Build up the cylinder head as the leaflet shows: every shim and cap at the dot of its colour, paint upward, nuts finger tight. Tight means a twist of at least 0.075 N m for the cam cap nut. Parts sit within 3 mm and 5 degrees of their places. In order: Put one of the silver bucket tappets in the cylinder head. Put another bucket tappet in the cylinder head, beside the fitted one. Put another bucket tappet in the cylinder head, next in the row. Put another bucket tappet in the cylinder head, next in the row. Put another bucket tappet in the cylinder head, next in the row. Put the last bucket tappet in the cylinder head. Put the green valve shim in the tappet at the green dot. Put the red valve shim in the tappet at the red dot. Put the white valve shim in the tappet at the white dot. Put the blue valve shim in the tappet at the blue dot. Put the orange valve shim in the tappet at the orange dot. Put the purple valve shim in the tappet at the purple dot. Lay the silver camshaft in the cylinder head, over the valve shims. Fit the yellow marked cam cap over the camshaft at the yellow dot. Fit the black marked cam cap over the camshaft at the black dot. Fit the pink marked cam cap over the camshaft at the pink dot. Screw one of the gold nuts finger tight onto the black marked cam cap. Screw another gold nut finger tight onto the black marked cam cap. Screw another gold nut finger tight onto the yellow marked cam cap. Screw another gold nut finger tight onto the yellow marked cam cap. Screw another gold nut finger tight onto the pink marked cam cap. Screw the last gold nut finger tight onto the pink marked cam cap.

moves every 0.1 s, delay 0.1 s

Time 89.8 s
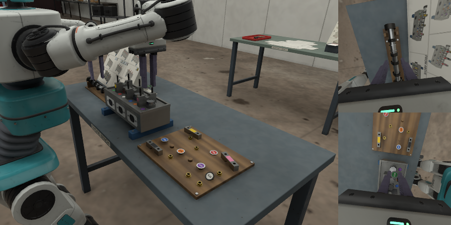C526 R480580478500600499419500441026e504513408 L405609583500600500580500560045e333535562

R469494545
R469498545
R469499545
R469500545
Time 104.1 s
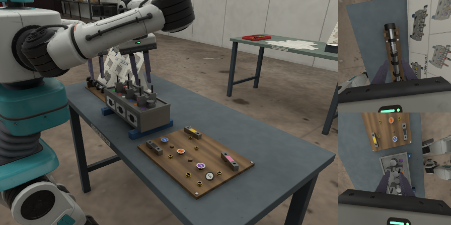C526 R481580474512598513403514478034e504513394 L405609582500600500580500560045e332535562

R529508454505514498500
R528512455505513498500
R528516456505513498500
R528519457505513498500
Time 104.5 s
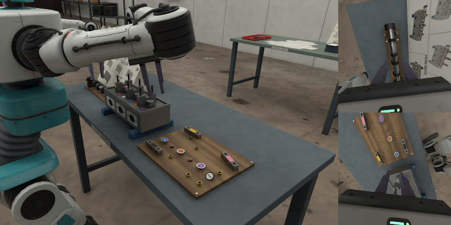C526 R492584457517597518402518497034e501521372 L405609582500600500580500560045e332535562

R527521457506513499500
R526522457506513499500
R527522458506513499500
R527521458507513499500e452527461
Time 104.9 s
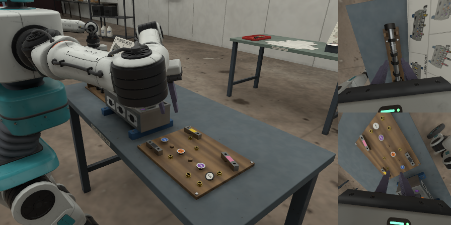C526 R504593438523595524403518518034e486535347 L405609582500600500580500560045e332535562

R527521458507512499500e450527466
R527521458507512499500e452523474
R527522458507513500500e456517480
R527522458508513500500e460515486
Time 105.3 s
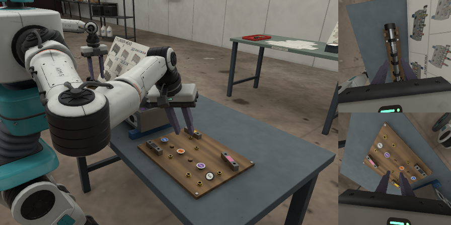C526 R518603417529591530410515540034e460548330 L405609582500600500580500560045e332535562

R526523459508512500500e465513490
R522527464507510500500e475510495
R518530473505508500500e484508497
R511528484e493506499
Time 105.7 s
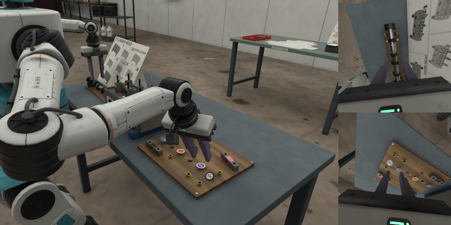C526 R527613402533588534417510555034e450552327 L405609582500600500580500560045e332535562

R505521493501502499500
R501511498
hold
hold
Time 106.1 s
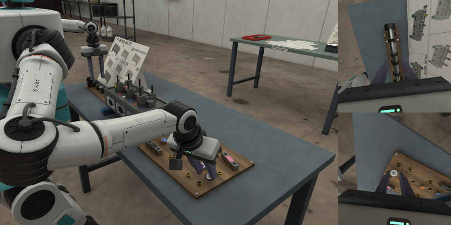C526 R530622397535587535420509559034e448554327 L405609582500600500580500560045e332535562

hold
hold
R503503501
R505507503
R505508503
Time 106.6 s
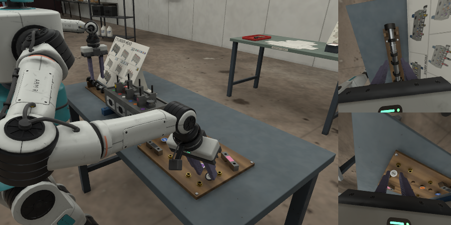C526 R531623397535587535420509559034e449554328 L405609583500600500580500560045e332535562

R504507503
R502504502
hold
R500500500500500500466
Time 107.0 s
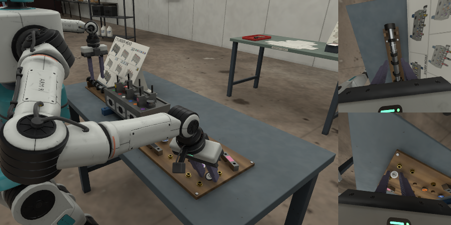C526 R532626398535587535420509559034e451554328 L405609583500600500580500560045e332535562

hold
hold
hold
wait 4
R500491500
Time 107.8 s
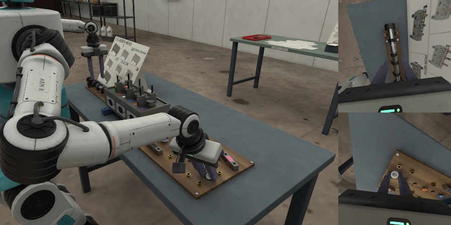C526 R532626398535587535420509559026e451554328 L405609583500600500580500560045e332535562

R499480501
R495470508498498500500e501498500
R489465517496495500500e507496501
R481469529494491500500e518491504
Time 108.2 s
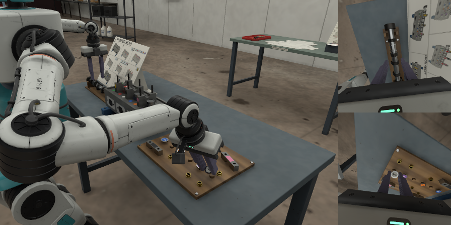C526 R531616401535587534418510557026e452552328 L405609582500600500580500560045e332535562

R475477539492488500500e529488508
R473480543491487500500e537486512
R472481543491487500500e542484517
R471480543492487501500
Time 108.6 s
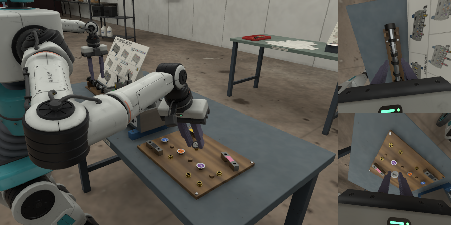C526 R521606415530591530411516543026e462548331 L405609583500600500580500560045e332535562

R471480543492486501500
R471481544492486501500
R472481544493486501500
R472480543493486502500
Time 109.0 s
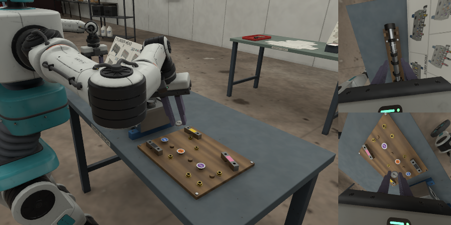C526 R508597434524594523404520521026e483538344 L405609582500600500580500560045e333535562

R472480543493486502500e536467555
R472480544494486502500e528464558
R471480543494485502500e520466559
R471481543494485503500e513470562
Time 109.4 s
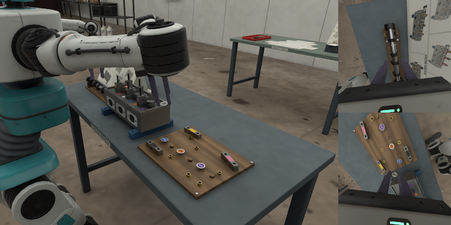C526 R494587456517597516402518495026e501519375 L405609583500600500580500560045e333535562

R471483544494485503500e508474561
R471486546495485503500e502478561
R470489546495485503500
R470492546495485503500
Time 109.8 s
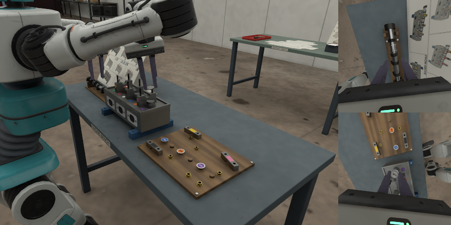C526 R481580476510599509405512471026e503509403 L405609583500600500580500560045e333535562

R470496546495486503500
R470499546496486504500
R471500545497486504500
R476505538498488503500
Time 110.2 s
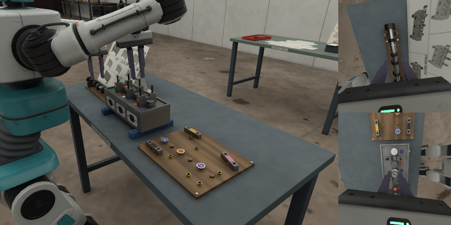C526 R469579493504600503412505453026e499508423 L405609583500600500580500560045e333535562

R482512528498491502500e486506532
R491525515499495501500e494510518
R498535505e502516507
R501533501e504515502
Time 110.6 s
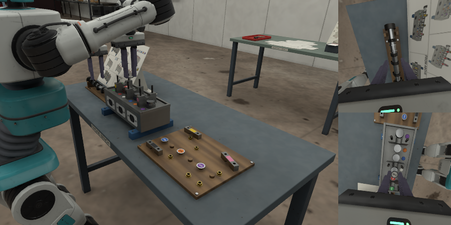C526 R461584506500600499419500441026e493511439 L405609583500600500580500560045e332535562

R501524500501500500500
R500512500
R500503499
hold
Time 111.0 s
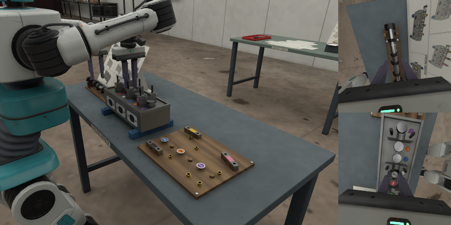C526 R461595506500600500419500441026e494516440 L405609583500600500580500560045e332535562

hold
hold
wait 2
R500503500
R500506501
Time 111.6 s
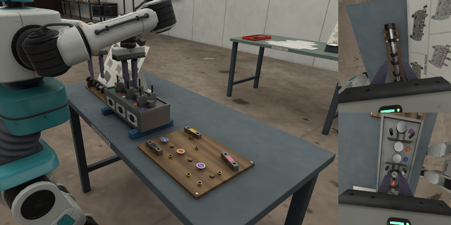C526 R461596506500600500419500441026e494516440 L405609583500600500580500560045e332535562

R500505501
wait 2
R500501500500500500510
R500501500500500500508
hold
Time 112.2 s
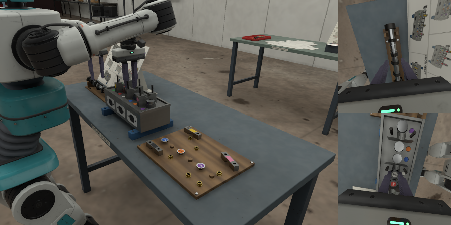C526 R461597506500600500419500441026e494517440 L405609582500600500580500560045e332535562

hold
hold
hold
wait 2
R500490500
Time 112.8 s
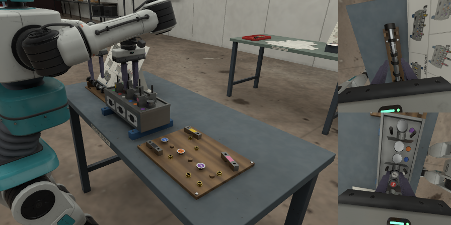C526 R461597506500600500419500441034e494517440 L405609583500600500580500560045e332535562

R500480500
R500468500
R501462498
R506468490
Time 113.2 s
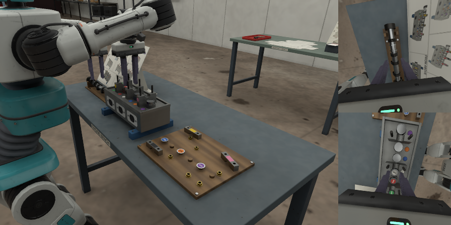C526 R461586506500600500419500441034e493511438 L405609583500600500580500560045e332535562

R512480481
R520491469
R526497460
R529500456e516501452
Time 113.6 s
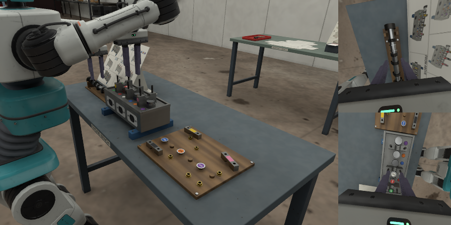C526 R468579496500600500419501441034e499510424 L405609583500600500580500560045e332535562

R529501455e513503450
R529505455e511508450
R528510456e508512451
R526520458e505516455
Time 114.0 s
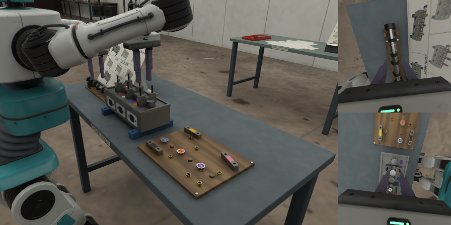C526 R481580476500600501419501441034e504513401 L405609583500600500580500560045e332535562

R525528462e503520459
R522535467e501521464
R519541471e499520471
R517543473
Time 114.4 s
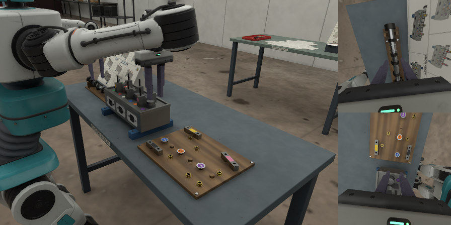C526 R490591462500600501419500441034e505520388 L405609583500600500580500560045e332535562

R516544475
R513544480500500500500
R509542485
R505533492
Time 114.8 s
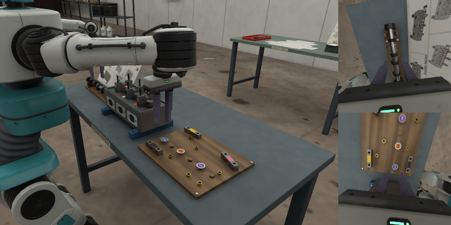C526 R497611451500600500419500441034e504529378 L405609582500600500580500560045e332535562

R503522497
R501511499
hold
hold
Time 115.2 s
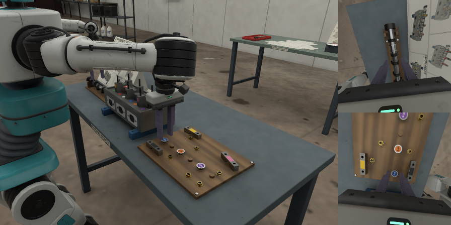C526 R498621449500600500419500441034e503533377 L405609583500600500580500560045e332535562

hold
hold
R499504501
R499508502
R499510501
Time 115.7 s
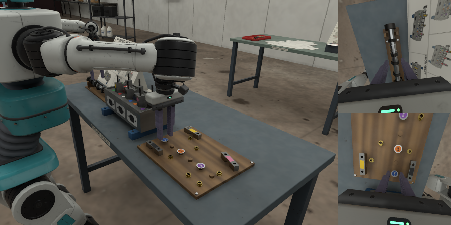C526 R498622449500600500419500441034e504533377 L405609582500600500580500560045e332535562

R500508501
R500505500
hold
R500500500
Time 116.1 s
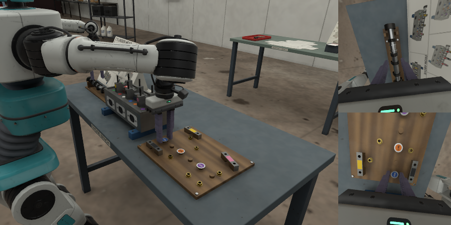C526 R498625449500600500419500441034e504534378 L405609583500600500580500560045e332535562

R500499500500500500466
hold
hold
hold
hold
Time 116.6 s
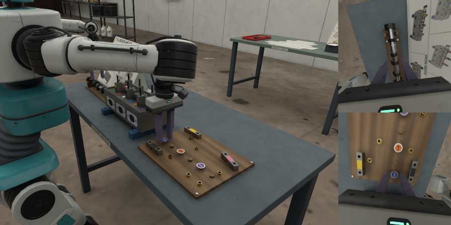C526 R498625449500600500419500441034e504534378 L405609583500600500580500560045e332535562

hold
hold
hold
R500491500
R499479501e499489499
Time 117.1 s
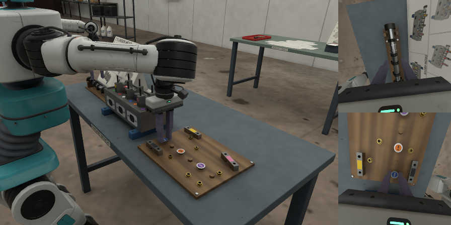C526 R498624449500600500419500441026e504533378 L405609583500600500580500560045e332535562

R497466505e499485500
R495456509e500492502 Le500498500
R491451513e501485509
R489450517e502477516
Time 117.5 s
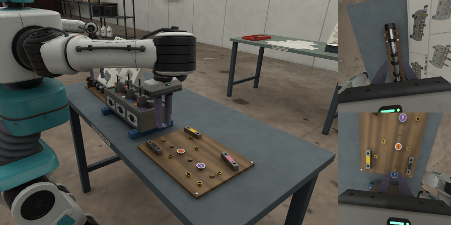C526 R496606453500600500419500441026e504527379 L405609583500600500580500560045e333534562

R487451521e502477522
R485454524e502479525
R481461531e501477535
R477470537
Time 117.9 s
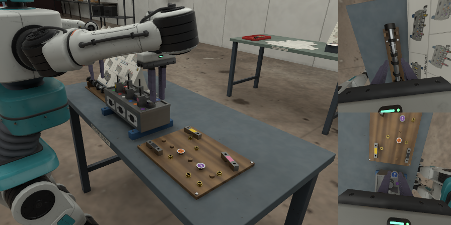C526 R489586464500600500419500441026e504517390 L405609582500600500580500560045e333534562

R474481542
R472491546
R471500547
R473507545
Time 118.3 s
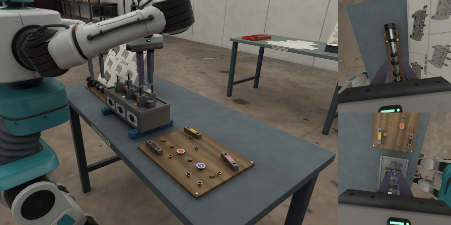C526 R477581483500600499419499441026e502512413 L405609583500600500580500560045e333534562

R479521535e492504538
R486533524e495510527
R493533512
R498524503
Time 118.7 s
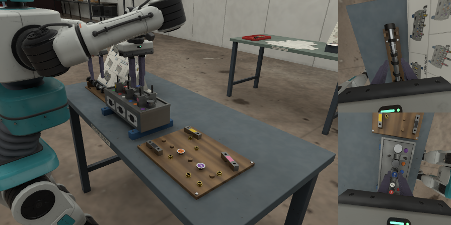C526 R470592495500600499419500441026e500515427 L405609583500600500580500560045e333534562

R500512499
R501504499
hold
hold
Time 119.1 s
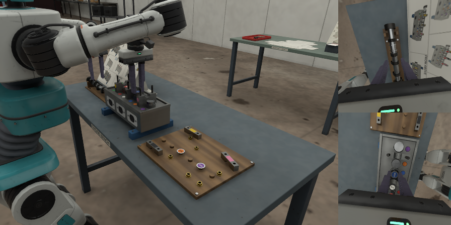C526 R470595494500600500419500441026e500517427 L405609583500600500580500560045e333534562

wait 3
R500503500
R500506500
hold
hold
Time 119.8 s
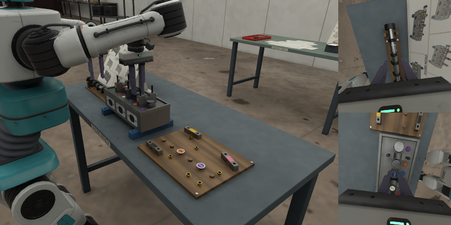C526 R470597494500600500419500441026e500517427 L405609583500600500580500560045e333534562

hold
R500501500500500500510
R500501500500500500508
hold
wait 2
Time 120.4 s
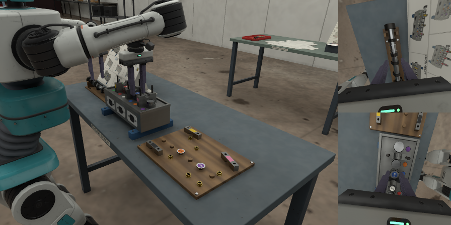C526 R470597494500600500419500441034e500518427 L405609583500600500580500560045e333534562

hold
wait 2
R500490500
R501479499
R505467493
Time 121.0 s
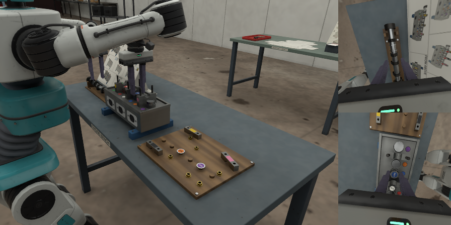C526 R470595494500600500419500441034e500517427 L405609583500600500580500560045e333534562

R511462484
R519472471
R526487460e509498454
R530499455e508504449
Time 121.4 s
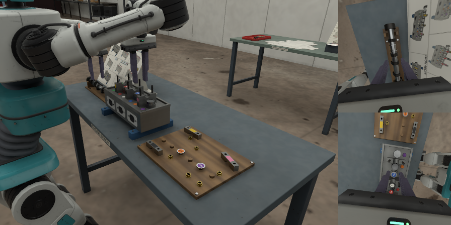C526 R475581487500600500419500441034e502512417 L405609583500600500580500560045e333534562

R530508454e506510449
R529515455
R528520457
R527526459
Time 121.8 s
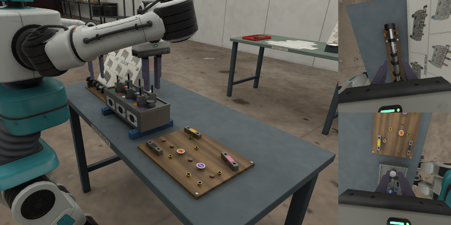C526 R489585465500600501419500441034e504518388 L405609583500600500580500560045e333534562

R526530461
R525531462
R525532462
R525532462
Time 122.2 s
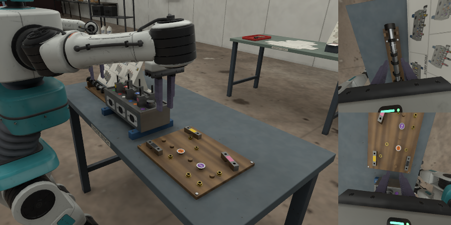C526 R499596450500600500419500441034e502526375 L405609583500600500580500560045e333534562

R525532463
R521535469
R516537477
R509531487
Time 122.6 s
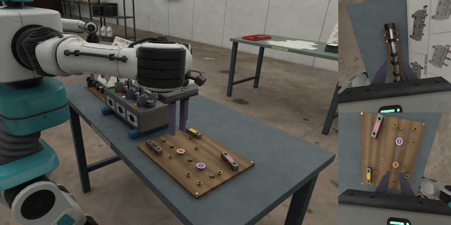C526 R511614433500600500419500441034e496534360 L405609582500600500580500560045e333534562

R504522495
R501511499
R500503500
hold
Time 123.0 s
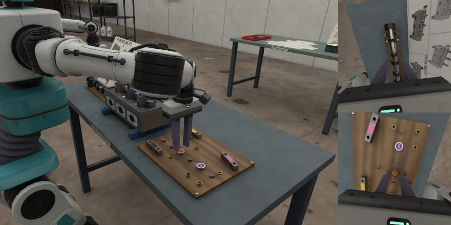C526 R512622431500600500419500441034e496535360 L405609583500600500580500560045e333534562

hold
R500500500
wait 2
R499504500
R499508500
R500509501
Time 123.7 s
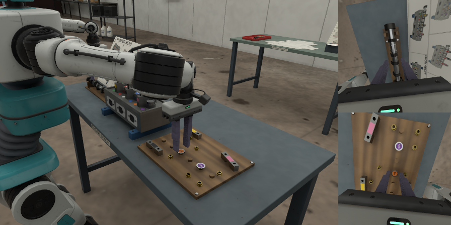C526 R512622431500600500419500441034e496535360 L405609583500600500580500560045e333534562

R500507501
R500504500
hold
hold
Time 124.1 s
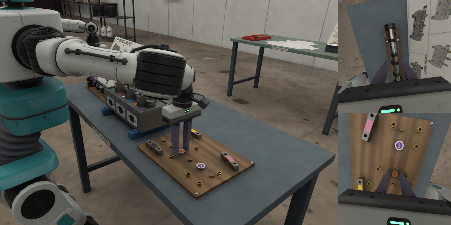C526 R512625431500600500419500441034e496535361 L405609583500600500580500560045e333534562

R500500500500500501466
hold
R500500501500500500500
hold
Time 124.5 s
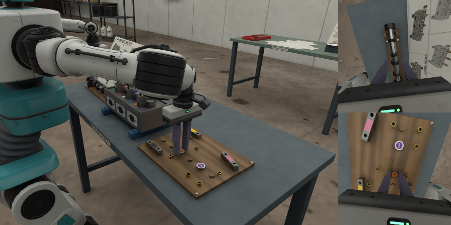C526 R512625431499600500419500441027e496535361 L405609583500600500580500560045e333534562

R500500500
hold
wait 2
R500490500
R499479502
